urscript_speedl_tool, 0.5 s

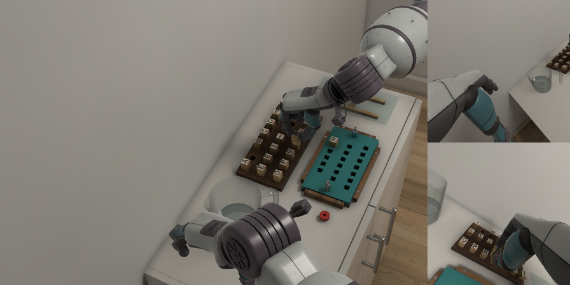R 103 1142 1009, -8 100 3, -87 -8 49, 3, tips 21 40 153, 24 74 155, 9 54 84. L -77 934 528, -1 100 0, 76 0 -65, 119, tips 22 14 152, 30 -130 154, 6 -130 154. Camera 1242, -7 75 65, 100 9 0

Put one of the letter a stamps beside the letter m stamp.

speedl(in_tool([-0.079, -0.138, 0.026, 0.00, 0.00, 0.03]), a=5) # right
rq_move(255) # right
set_thumb([0.000, 0.000, 0.000]) # right
set_index([0.000, 0.000, 0.000]) # right
set_middle([0.000, 0.002, -0.008]) # right
speedl(in_tool([0.000, 0.000, 0.000, 0.00, 0.00, 0.00]), a=5) # left
rq_move(0) # left
set_thumb([0.000, 0.000, 0.000]) # left
set_index([0.000, 0.000, 0.000]) # left
set_middle([0.000, 0.000, 0.000]) # left
